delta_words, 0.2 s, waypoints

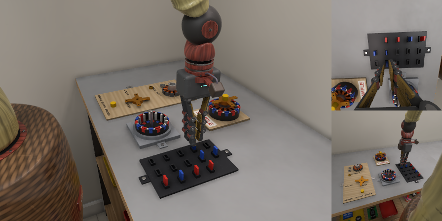R 71 416 577, 0 100 0, -91 0 -41, 14. Camera 471, 0 51 86, 100 1 0

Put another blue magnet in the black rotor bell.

R left 1 down 2 tipaway 0
